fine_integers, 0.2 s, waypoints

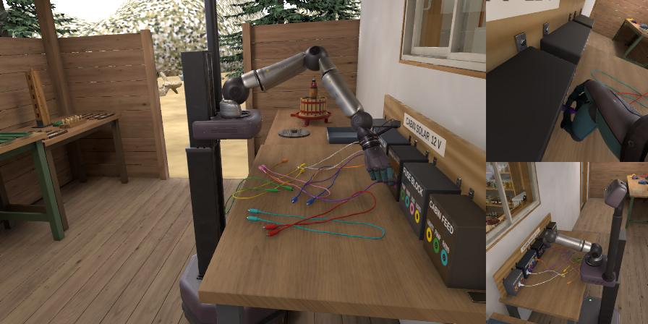R 625 -300 850, 34 0 -94, -1 -100 0, 1, tips 16 36 106, 18 58 110, 6 45 63, -11 43 56, -22 42 51. Base. Camera 324 -1428 1309, -16 93 -32, 99 16 -5
62538,-29979,84955,-30927,149,-5486,88,1592,3578,10620,1807,5798,10962,626,4534,6260,-1052,4259,5587,-2212,4169,5130,0,0,0

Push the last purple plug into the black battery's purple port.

63672,-29398,85108,-30906,24,-5602,0,2227,6151,8689,2457,3100,8791,628,4552,6233,-1006,4221,5601,-2175,4168,5149,8,3,4
